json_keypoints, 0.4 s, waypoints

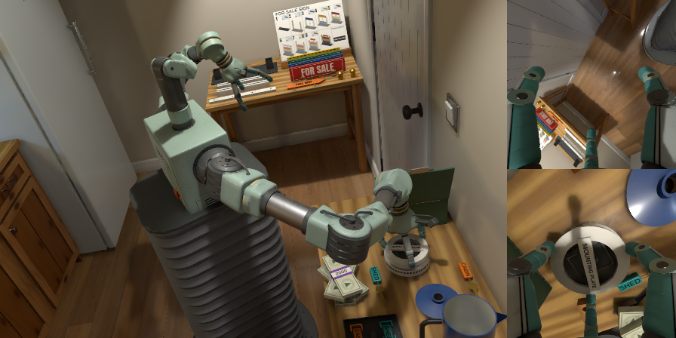R 443 -432 883, 8 -8 -99, -100 -6 -7, 111, tips 0 -66 147, 54 31 147, -54 30 147. L 361 298 1165, 43 -8 -90, -75 -59 -30, 142, tips 0 82 147, 71 -41 147, -71 -41 147. Base. Camera -194 -1194 1940, 25 78 -58, 88 -44 -21
{"right": {"points": [433.4, -421.9, 1002.5, 507.9, -427.5, 888.0, 377.6, -435.7, 878.5], "thumb": [0.0, -66.0, 147.4], "index": [54.3, 30.6, 146.9], "middle": [-54.2, 30.0, 146.8]}, "left": {"points": [309.9, 307.1, 1272.8, 300.4, 249.9, 1140.1, 421.6, 345.6, 1189.2], "thumb": [0.0, 82.0, 146.6], "index": [71.1, -41.1, 146.5], "middle": [-71.1, -41.0, 146.5]}, "base": [0.0, 0.0, 0.000]}

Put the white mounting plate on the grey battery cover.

{"right": {"points": [444.1, -429.0, 994.7, 502.8, -429.1, 875.2, 387.6, -436.1, 874.3], "thumb": [0.0, -37.6, 146.9], "index": [16.1, 10.0, 141.4], "middle": [-15.9, 9.4, 140.5]}, "left": {"points": [309.8, 307.3, 1272.7, 300.4, 250.0, 1140.0, 421.6, 345.8, 1189.2]}, "base": [-0.1, -0.2, 0.000]}
